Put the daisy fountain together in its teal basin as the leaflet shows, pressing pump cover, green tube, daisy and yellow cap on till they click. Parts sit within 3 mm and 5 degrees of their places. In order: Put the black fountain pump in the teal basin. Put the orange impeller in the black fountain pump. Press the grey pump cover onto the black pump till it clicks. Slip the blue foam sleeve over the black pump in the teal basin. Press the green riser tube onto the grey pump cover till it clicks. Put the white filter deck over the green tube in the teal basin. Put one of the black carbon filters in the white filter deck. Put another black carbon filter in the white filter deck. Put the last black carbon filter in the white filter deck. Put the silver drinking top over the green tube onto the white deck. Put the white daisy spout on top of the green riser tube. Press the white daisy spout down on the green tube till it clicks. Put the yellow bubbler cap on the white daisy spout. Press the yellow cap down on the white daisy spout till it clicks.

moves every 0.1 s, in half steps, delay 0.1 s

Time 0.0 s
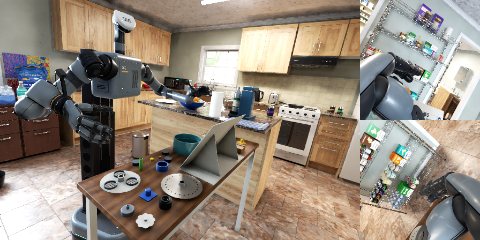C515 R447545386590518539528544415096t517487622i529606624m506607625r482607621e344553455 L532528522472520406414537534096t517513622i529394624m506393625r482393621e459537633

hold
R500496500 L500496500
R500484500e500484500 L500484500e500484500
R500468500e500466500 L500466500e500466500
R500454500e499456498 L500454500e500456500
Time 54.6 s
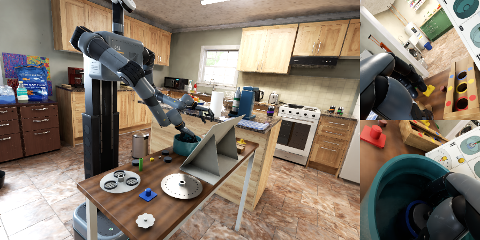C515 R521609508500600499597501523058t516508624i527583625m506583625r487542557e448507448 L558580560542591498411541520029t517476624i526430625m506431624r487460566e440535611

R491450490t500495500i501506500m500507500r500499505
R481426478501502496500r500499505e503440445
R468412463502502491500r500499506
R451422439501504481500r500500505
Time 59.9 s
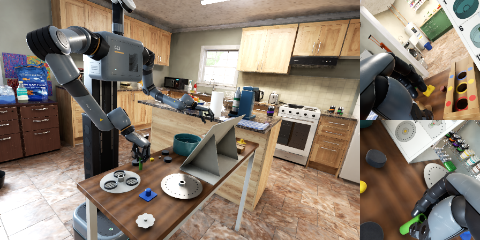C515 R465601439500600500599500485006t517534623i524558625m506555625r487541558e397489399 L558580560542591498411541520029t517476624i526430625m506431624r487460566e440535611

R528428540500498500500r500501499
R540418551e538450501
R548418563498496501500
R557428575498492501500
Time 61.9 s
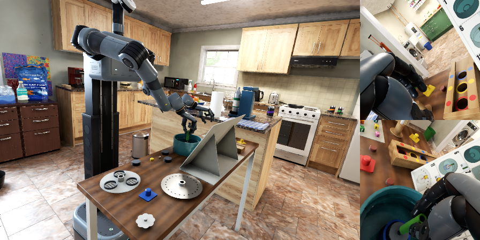C515 R521587508501600500597499523006t517534623i524558625m506555625r487542557e452489441 L558580560542591498411541520029t517476624i526430625m506431624r487460566e440535611

hold
hold
R499504496
R499508496
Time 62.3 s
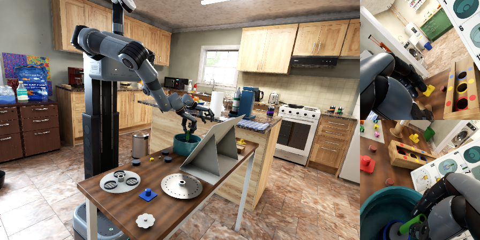C515 R521587508501600500597499523006t517534623i524558625m506555625r487542557e452490441 L558580560542591498411541520029t517476624i526430625m506431624r487460566e440535611

R499510496
R499510498
R500510500
R500510500
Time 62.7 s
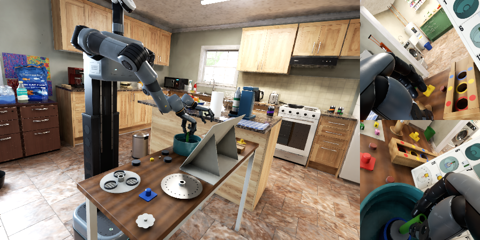C515 R521590508501600500597499523006t517534623i524558625m506555625r487542557e452492441 L558580560542591498411541520029t517476624i526430625m506431624r487460566e440535611

R500510500
R500510500
R500508500
R500506500
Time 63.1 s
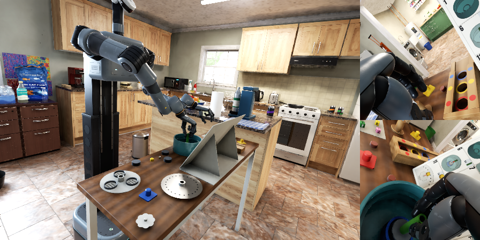C515 R521592508501600500597499523006t517534623i524558625m506555625r487542557e451494442 L558580560542591498411541520029t517476624i526430625m506431624r487460567e440535611

R500504500
R500504500t503515495m500493496r500501499
R499506498
R499508498
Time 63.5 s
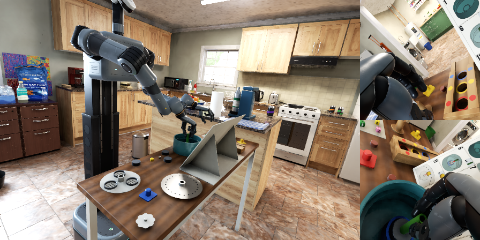C515 R521592508501600500597499523006t517533623i524557625m506555624r486543556e451494442 L558580560542591498411541520029t517476624i526430625m506431624r487460566e440535611

hold
R498506501
hold
R498506501500500500500
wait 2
R500502500t502512497i499493498m500496499
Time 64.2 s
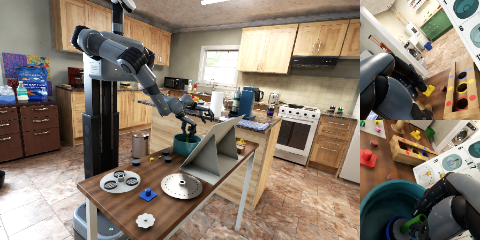C515 R521593508502600500597498523006t517533623i524557625m506554624r486543556e451495442 L558580560542591498411541520029t517476624i526430625m506431624r487460566e440535611

R500500500t501504499i500498499m500499499
R500500500t500499500i500501500m500500499
R498498501t500499500m500501500
R498494501t500498500i500502500m500502500
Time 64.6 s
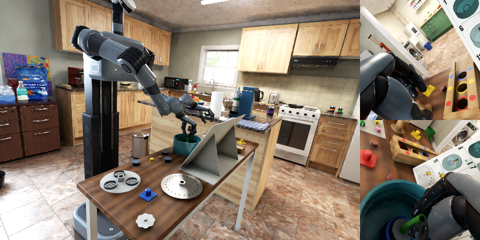C515 R521592508501600500597499523010t517532624i525559625m506556624r486543556e451494442 L558580560542591498411541520029t517476624i526430625m506431624r487460566e440535611

R499488498t500498500i500502500m500502500
R496472493499502498500t500495500i501507500m500507500r500499502e500476487
R487456485500504494500t500490500i501511500m500514500r500499505e493470471
R467462458504512484500t500488500i501513500m500516501r500499505e466494435
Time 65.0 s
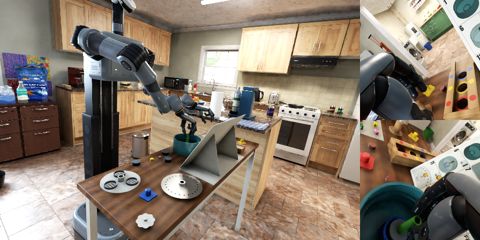C515 R520586507504600500598496521023t517526624i525566625m506564624r487542559e450490438 L558580560542591498411541520029t517476624i526430625m506431624r487460566e440535611

R444476431505520476500t500493500r500499505e439524412
R429494413508526469500m500505500r500499505e414548406
R423508406508530464500r500499504e401558417
R420518405508530469500r500499503e399552432
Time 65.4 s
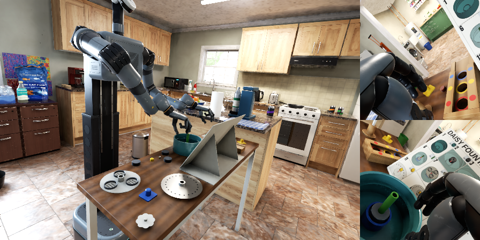C515 R507583489526596502596474502040t517519624i526575625m506575624r487541565e433498419 L558580559542591498411541520029t517476624i526430625m506431624r487460566e440535611

R420520405505530474500e405538446
R423520408503530480500e414524456
R424522405502530487500e420514463
R424520405502530493500e426504468
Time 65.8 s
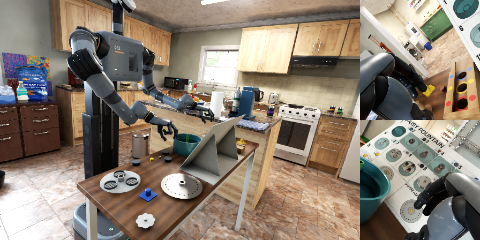C515 R490587468541591497589459480040t517519624i526575625m506575624r487540566e414503408 L558580560542591498411541520029t517476624i526430625m506431624r487460566e440535611

R424518405502530499500e429494471
R426518405501530504500e432486474
R428518404502528508500e434476475
R431516406506528515500e437466477
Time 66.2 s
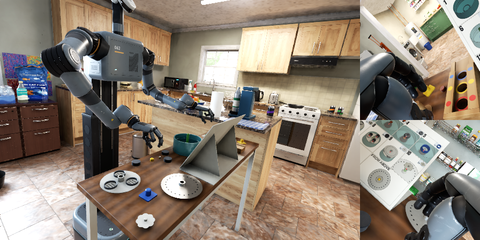C515 R474591447538592490583461460040t517519624i526575625m506575624r487540566e398500402 L558580560542591498411541520029t517476624i526430625m506431624r487460566e440535611

R431516408510528520500e439456478
R433516405511526524500e442448481
R435516405512526528500e446448487
R439520412513524530500e458452491
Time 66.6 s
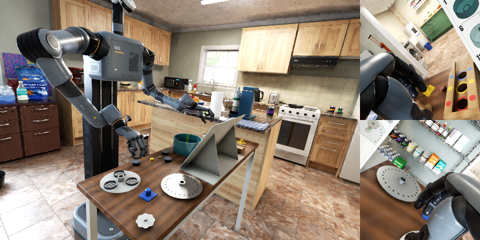C515 R458594426519598492578480441040t517519624i526575625m506575624r487540566e385489398 L558580560542591498411541520029t517476624i526430625m506431624r487460566e440535611

R446526424514524527500e474464495
R464532448511520522500
R484534473507514517500
R495522491
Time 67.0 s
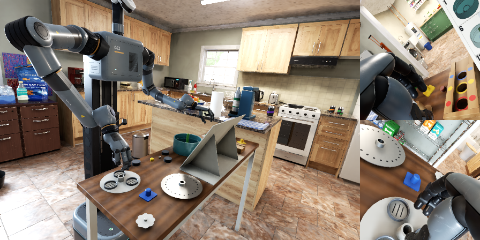C515 R448601414501600500570499429040t517519624i526575625m506575624r487540566e383486398 L558580560542591498411541520029t517476624i526430625m506431624r487460566e440535611

R500506500501502504500
hold
hold
R499520498
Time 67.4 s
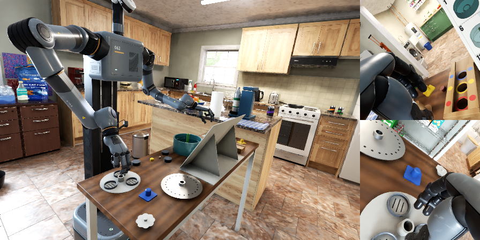C515 R448602414500600500569500428040t517519624i526575625m506575624r487540566e383486398 L558580560542591498411541520029t517476624i526430625m506431624r487460566e440535611

R501540498
R501544498498500499500
R500536500
R500520500e511512503
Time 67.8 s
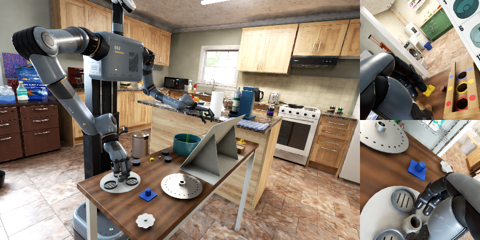C515 R449611413500600499569499428040t517519624i526575625m506575624r487540566e386493399 L558580560542591498411541520029t517476624i526430625m506431624r487460567e440535611

hold
hold
hold
Rt500503500i500497500m500498500
Rt500505500i499494500m500495500
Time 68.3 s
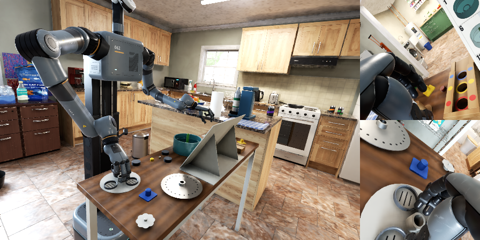C515 R449611413500600499569499428040t517519624i526575625m506575624r487540566e387493399 L558580560542591498411541520029t517476624i526430625m506431624r487460566e440535611

hold
Rt500505500i499494500m500495500
Rt500499500i499494500m500495500
Ri499494500m500495500
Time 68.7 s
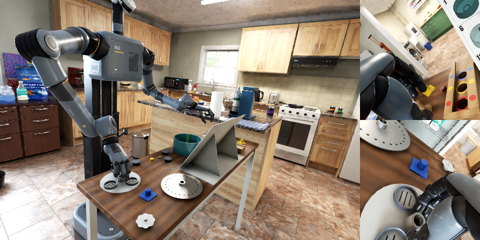C515 R449611413500600499569499428029t517523624i525568625m506569624r487540566e387493399 L558580560542591498411541520029t517476624i526430625m506431624r487460566e440535611

Ri499494500m500495500
Rt500501500i501506499m500505500
Rt500496500i501513499m500510500
Ri501513499
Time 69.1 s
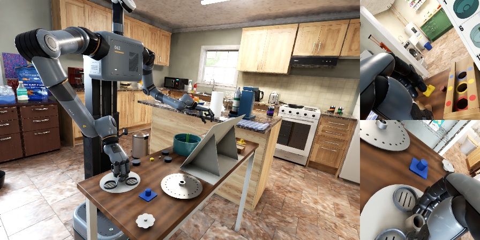C515 R449611413500600499569499428029t517522624i525567625m506568624r487540566e387493399 L558580560542591498411541520029t517476624i526430625m506431624r487460566e440535611

Rt500495500i501506500
Ri500500501
hold
Rt500498500i500499500
Rt500499500
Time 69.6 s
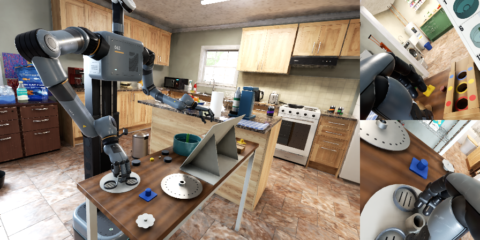C515 R449611413500600499569499428042t517517624i526575625m506575624r487540566e387493399 L558580560542591498411541520029t517476624i526430625m506431624r487460566e440535611

Rt500501500
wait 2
R500480500502500499500t500502500
R500460500
R501456502t500501500
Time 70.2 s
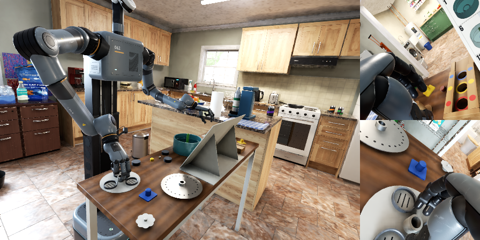C515 R449607413500600500569500428040t517519624i526575625m506575624r487540566e385490398 L558580560542591498411541520029t517476624i526430625m506431624r487460566e440535611

R501462502501500502500
R500478500
hold
R500500500
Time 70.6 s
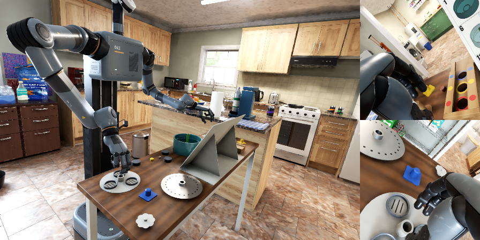C515 R448602414500600500569500428040t517519624i526575625m506575624r487540566e383486398 L558580560542591498411541520029t517476624i526430625m506431624r487460566e440535611

hold
R500502500
R499520502e511512501
R499538502499502498500e518526503
R498544501e516532506
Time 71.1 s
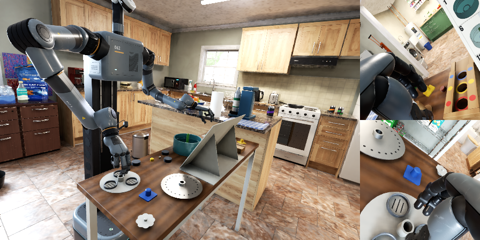C515 R448605414500600500569500428040t517519624i526575625m506575624r487540566e385489398 L558580560542591498411541520029t517476624i526430625m506431624r487460566e440535611

R500538500e512526505
R500520500
hold
hold
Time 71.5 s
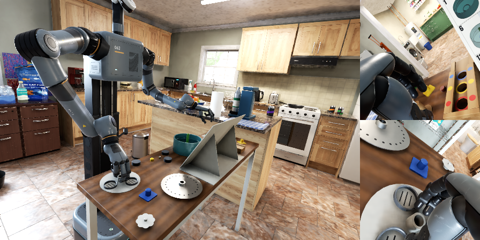C515 R448611414500600500569500427040t517519624i526575625m506575624r487540566e387493399 L558580560542591498411541520029t517476624i526430625m506431624r487460566e440535611

R500500500t500503500i500497500m500497500
Rt500505500i500495500m500495500
Rt500505500m500495500
Rt500504500i500495500m500495500
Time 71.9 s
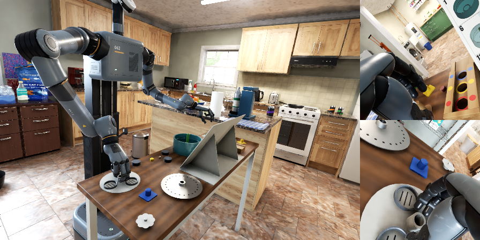C515 R448611414500600500569500427033t517522624i526572625m506571625r487540566e387493399 L558580560542591498411541520029t517476624i526430625m506431624r487460566e440535611

Rt500504500i500495500m500495500
Rt500504500i500495500m500495500
Rt500505500i500495500m500495500
Rt500505500i500495500m500495500
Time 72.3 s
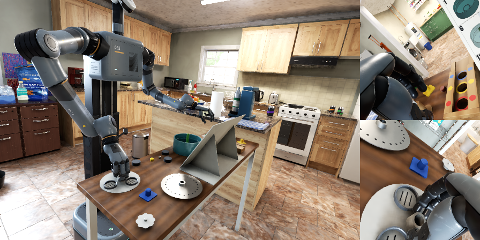C515 R448611414500600500569500427023t517526624i525566625m506565625r487540566e387493399 L558580560542591498411541520029t517476624i526430625m506431624r487460566e440535611

Rt500505500i500500499m500501500
Rt500505499i500497499m500498499
R498502501t501514496i499492498m500493497r500500498
Rt503522492i499487497m500487495r500500497
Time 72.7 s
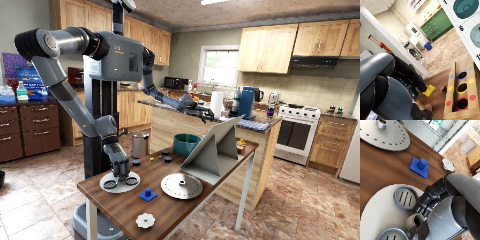C515 R448611414500600500569500427018t516529624i525564625m506564625r487540566e387493399 L558580560542591498411541520029t517476624i526430625m506431624r487460566e440535611

Rt503525490i499486495m500486494r500500497
R501498502i499486495r500500497
R506480505t503525491r500500497
R515458510500498500500r500500497
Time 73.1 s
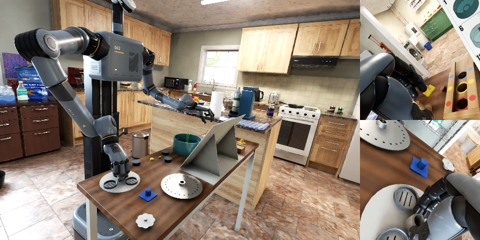C515 R449610414500600500569500427017t516530623i525563624m506563624r487540562e386492399 L558580560542591498411541520029t517476624i526430625m506431624r487460566e440535611

R528436525500490500500r500500497
R540422545500478500500e508454493
R548428571500464500500r500501498e522462496
R554444591500452500500e531480499
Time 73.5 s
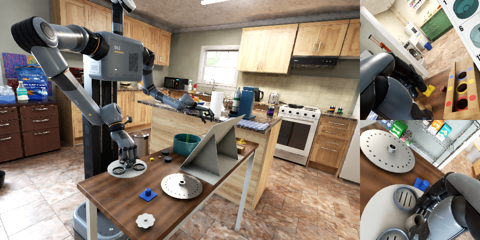C515 R457595424501600500580500440017t516530623i525563624m506563624r487541559e388484398 L558580560542591498411541520029t517476624i526430625m506431624r487460566e440535611

R556456600500444500500e546484501
R558462600500440500500r500501499e557482504
R562462598500438500500e567480509
R566460597500438500500
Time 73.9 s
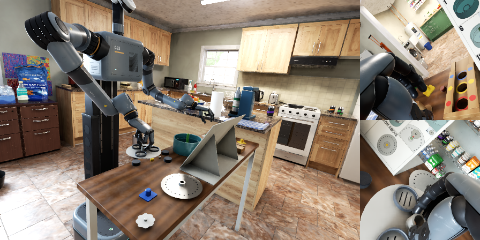C515 R470586446500600500598500481017t516530623i525563624m506562624r487542557e400480399 L558580560542591498411541520029t517476624i526430625m506431624r487460566e440535611

R570462596500440500500
R574468595502444499500e590472530
R576476595502450499500
R578482594500454500500
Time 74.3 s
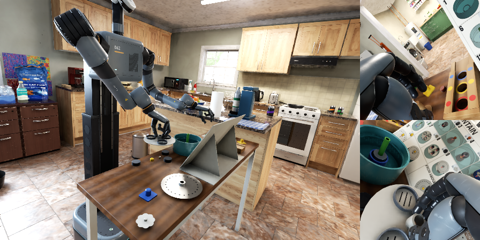C515 R486579467500600500597500524017t516530623i525563624m506562624r487542557e420474405 L558580560542591498411541520029t517476624i526430625m506431624r487460566e440535611

R579490593500460500500
R579496593500464500500e592492571
R580498595502464499500e589492584
R579500592501466498500
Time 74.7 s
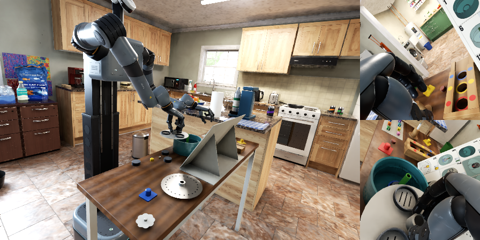C515 R504578488499600500586500552017t516530623i525563624m506563624r487542557e441472421 L558580560542591498411541520029t517476624i526430625m506431624r487460566e440535611

R576506588499472498500
R565514581500478500500
R549516561502488499500
R532516539501496498500
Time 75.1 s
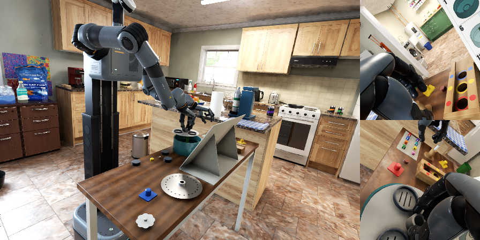C515 R519580506499600500575500566017t516530623i525563624m506563624r487542557e454474441 L558580560542591498411541520029t517476624i526430625m506431624r487460566e440535611

R513512517
hold
R499500498
hold
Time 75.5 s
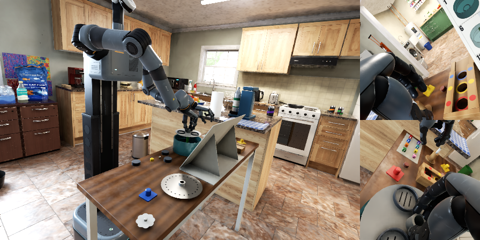C515 R521582508500600501575499566017t516530623i525563624m506563624r487542557e455476443 L558580560542591498411541520029t517476624i526430625m506431624r487460566e440535611

hold
R501502498
R501504496
R501504496500502500500
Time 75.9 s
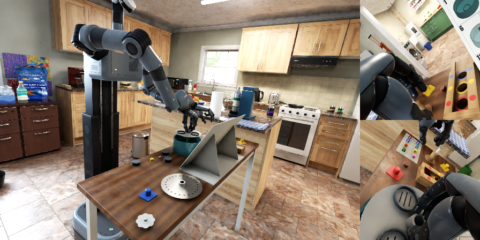C515 R521583508500600501575499566017t516530623i525563624m506563624r487542557e455477443 L558580560542591498411541520029t517476624i526430625m506431624r487460566e440535611

R501504498
R500508500
R500510500
R500510500
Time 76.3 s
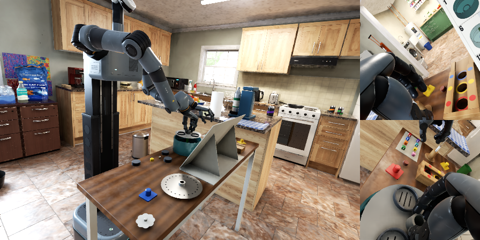C515 R521584508500600501576499565017t516530623i525563624m506563624r487542557e454479443 L558580560542591498411541520029t517476624i526430625m506431624r487460566e440535611

R498510501
R498510499
R499510498
R502510499
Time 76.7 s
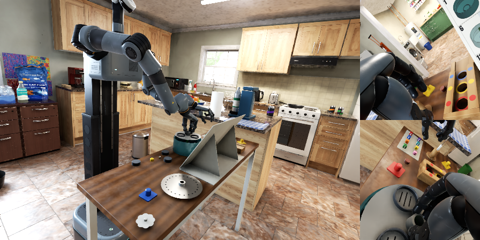C515 R521587508500600501576499565017t516530623i525563624m506563624r487542557e454481443 L558580560542591498411541520029t517476624i526430625m506431624r487460566e440535611

R500510500
R500510500
R500510500
R500510500
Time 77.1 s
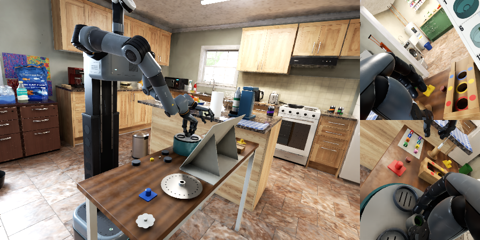C515 R521589508500600501576499565017t516530623i525563624m506563624r487542557e454484444 L558580560542591498411541520029t517476624i526430625m506431624r487460566e440535611

R500510500
R498510501
R498510501
R500510500501500498500
